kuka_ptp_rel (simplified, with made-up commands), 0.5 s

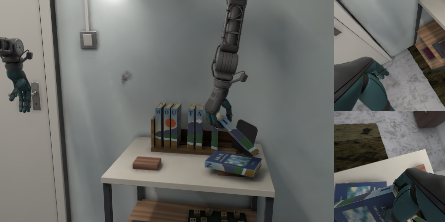R joints -29 88 -80 102 -76 -27 56, -67 -526 198, 26 -49 -83, -14 84 -53, 21, tips 16 28 124, 20 64 125, 4 63 125, -12 63 121. L joints -40 18 -6 127 12 -81 1, 171 242 246, -55 11 -83, -80 23 56, 96, tips 15 12 123, 21 -106 124, 4 -106 125, -13 -107 122. Torso joints 717. Base. Camera -1154 -115 507, 96 -17 -23, -18 -98 0

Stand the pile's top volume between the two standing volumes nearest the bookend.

R: PTP_REL {A1 -1.14, A2 2.27, A3 -0.50, A4 -6.73, A5 -40.98, A6 -19.16, A7 46.33}
R: GRIP(6.3)
